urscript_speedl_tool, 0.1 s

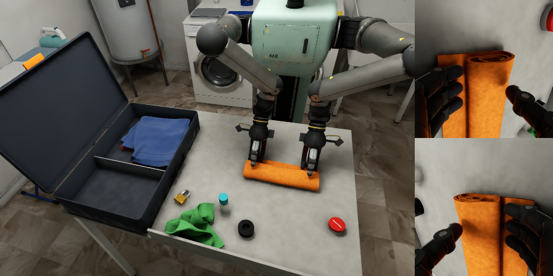R 106 809 676, -20 82 -54, 25 58 78, 53, tips 0 -36 145, 23 33 147, 0 34 147, -23 34 146. L 303 807 613, -18 82 -55, -26 -58 -77, 53, tips 0 36 145, 23 -33 146, 0 -34 147, -23 -34 146. Base. Camera 853, -7 70 71, 99 10 0

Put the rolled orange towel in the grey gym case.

speedl(in_tool([-0.001, 0.033, -0.022, -0.60, -0.03, 0.01]), a=5) # right
rq_move(148) # right
set_thumb([0.000, 0.000, 0.000]) # right
set_index([0.000, 0.000, 0.000]) # right
set_middle([0.000, 0.000, 0.000]) # right
set_ring([0.000, 0.000, 0.000]) # right
speedl(in_tool([0.002, -0.030, -0.029, 0.60, -0.01, 0.00]), a=5) # left
rq_move(149) # left
set_thumb([0.000, 0.000, 0.000]) # left
set_index([0.000, 0.009, 0.000]) # left
set_middle([0.000, 0.000, 0.000]) # left
set_ring([0.000, 0.000, 0.000]) # left
set_base([0.000, 0.000, 0.00])
